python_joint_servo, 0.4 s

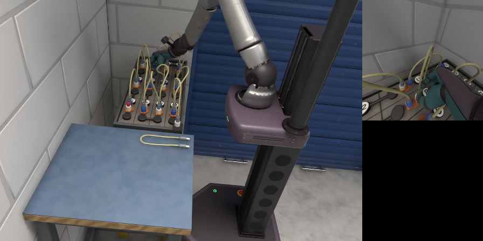R joints 39 41 -12 110 113 30 -90, 480 -321 83, 37 31 -88, 63 -78 -2, 8, tips 15 30 124, 16 63 125, 6 44 71, -10 41 63, -21 39 56. Torso joints 717. Base. Camera 344 962 792, -2 -79 -61, -100 -5 9
arm.servo_j([0.684, 0.708, -0.218, 1.913, 1.971, 0.517, -1.567])
arm.gripper.move(0.008)
arm.move_thumb(0.015, 0.030, 0.124)
arm.move_index(0.016, 0.063, 0.125)
arm.move_middle(0.006, 0.044, 0.071)
arm.move_ring(-0.010, 0.041, 0.063)
arm.move_little(-0.021, 0.039, 0.056)
torso.move(0.717)
base.move(0.000, 0.000, 0.000)

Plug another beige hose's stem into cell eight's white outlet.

arm.servo_j([0.670, 0.735, -0.237, 1.785, 1.545, 0.468, -1.274])
arm.gripper.move(0.011)
arm.move_thumb(0.015, 0.029, 0.124)
arm.move_index(0.015, 0.066, 0.125)
arm.move_middle(0.006, 0.044, 0.074)
arm.move_ring(-0.010, 0.041, 0.066)
arm.move_little(-0.021, 0.039, 0.062)
